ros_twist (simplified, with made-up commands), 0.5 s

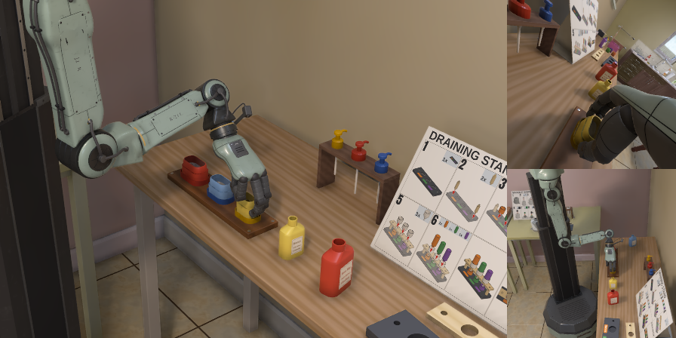R 316 306 55, 0 0 -100, 88 -47 0, 51, tips 20 20 149, 31 89 150, 8 90 150, -13 52 68. Base. Camera 962 -1043 983, -37 79 -49, 90 43 2

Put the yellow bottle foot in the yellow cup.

twist: {linear: {x: 0.000, y: 0.001, z: -0.011}, angular: {x: 0.00, y: 0.00, z: 0.00}}
gripper: {position: 0.036}
thumb: {thumb_x: -0.003, thumb_y: -0.005, thumb_z: 0.001}
index: {index_x: 0.000, index_y: 0.000, index_z: 0.000}
middle: {middle_x: 0.000, middle_y: 0.003, middle_z: 0.000}
ring: {ring_x: 0.000, ring_y: 0.000, ring_z: 0.000}
cmd_vel: {linear: {x: 0.000, y: 0.000}, angular: {z: 0.000}}
